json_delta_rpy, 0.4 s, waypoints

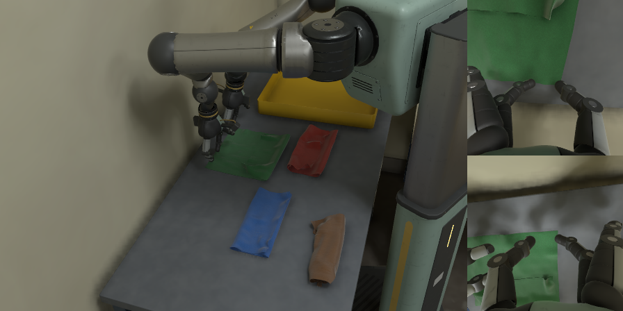R 608 97 41, 15 7 -99, 46 -89 1, 32, tips 0 -26 145, 23 97 134, 0 24 146, -23 103 129. L 509 251 47, 2 -4 -100, -45 89 -4, 32, tips 0 26 144, 23 -101 131, 0 -24 146, -23 -103 129. Base. Camera -532 969 998, 63 -48 -61, -65 -76 -7

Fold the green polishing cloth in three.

{"right": {"position": {"x": -0.2, "y": 0.0, "z": 0.2}, "grip": 0.26, "thumb": {"thumb_x": 0.0, "thumb_y": -0.1, "thumb_z": -0.1}, "index": {"index_x": 0.0, "index_y": 4.2, "index_z": -4.0}, "middle": {"middle_x": 0.0, "middle_y": 0.8, "middle_z": -0.1}, "ring": {"ring_x": 0.0, "ring_y": -0.2, "ring_z": -0.2}}, "left": {"position": {"x": -63.6, "y": -35.4, "z": 10.5}, "thumb": {"thumb_x": 0.0, "thumb_y": 0.6, "thumb_z": -0.1}, "index": {"index_x": 0.0, "index_y": -2.2, "index_z": -2.2}, "middle": {"middle_x": 0.0, "middle_y": -0.6, "middle_z": -0.1}, "ring": {"ring_x": 0.0, "ring_y": 0.4, "ring_z": 0.4}}}
